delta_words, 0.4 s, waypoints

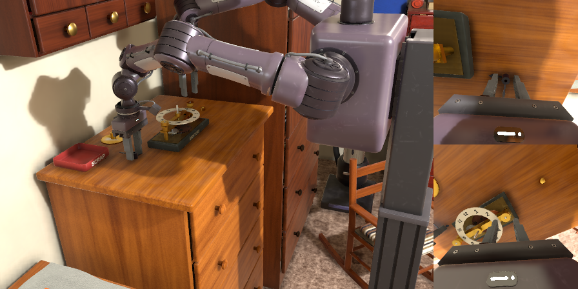R -111 449 1353, 0 100 0, 74 0 67, 34. L -269 556 1122, 0 100 0, -40 0 -92, 34. Base. Camera 574, -2 43 90, 100 4 0

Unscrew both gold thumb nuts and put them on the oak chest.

R down 28 tipaway 0 L right 9 up 45 away 6 cw 14 B500500500
